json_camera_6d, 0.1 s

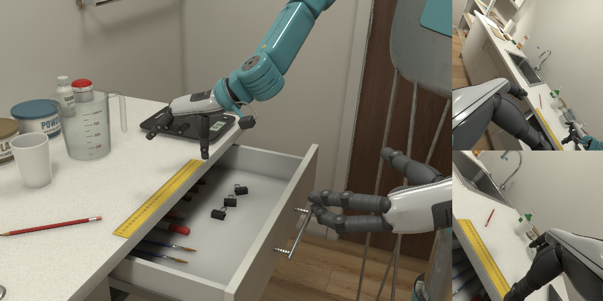R -98 -12 920, -31 76 57, -94 -34 -6, 72, tips 15 -12 123, 16 105 124, 6 43 74. L 155 33 548, -49 -25 83, 81 -47 34, 96, tips 15 12 123, 21 -106 124, 4 -106 125. Camera 650, 1 -89 -46
{"right": {"position": [-0.098, -0.012, 0.920], "rotation": [-0.142, 0.554, -0.820, -0.940, -0.336, -0.064], "gripper": 0.072, "thumb": [0.015, -0.012, 0.123], "index": [0.016, 0.105, 0.124], "middle": [0.006, 0.043, 0.074]}, "left": {"position": [0.155, 0.033, 0.548], "rotation": [-0.305, -0.846, -0.438, 0.815, -0.470, 0.340], "gripper": 0.096, "thumb": [0.015, 0.012, 0.123], "index": [0.021, -0.106, 0.124], "middle": [0.004, -0.106, 0.125]}}

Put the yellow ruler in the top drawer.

{"right": {"position": [-0.111, -0.012, 0.906], "rotation": [-0.245, 0.398, -0.884, -0.913, -0.401, 0.072], "gripper": 0.072, "thumb": [0.015, -0.012, 0.123], "index": [0.016, 0.106, 0.124], "middle": [0.006, 0.043, 0.074]}, "left": {"position": [0.155, 0.033, 0.548], "rotation": [-0.305, -0.845, -0.438, 0.815, -0.470, 0.339], "gripper": 0.096, "thumb": [0.015, 0.012, 0.123], "index": [0.021, -0.106, 0.124], "middle": [0.004, -0.106, 0.125]}}
